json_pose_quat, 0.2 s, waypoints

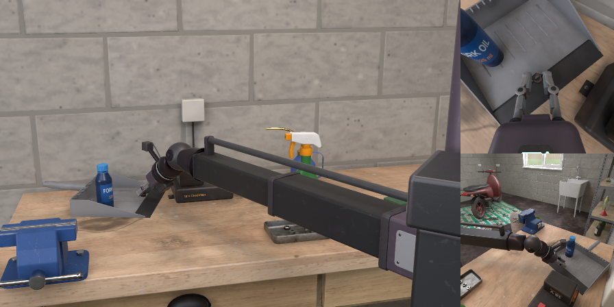R 397 1093 42, 9 76 -64, 99 -12 0, 17. Camera -684 105 524, 81 52 -25, 54 -84 -1
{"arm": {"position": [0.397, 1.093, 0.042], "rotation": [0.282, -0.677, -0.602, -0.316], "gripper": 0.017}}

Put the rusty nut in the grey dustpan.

{"arm": {"position": [0.405, 1.134, 0.040], "rotation": [0.273, -0.686, -0.597, -0.313], "gripper": 0.009}}
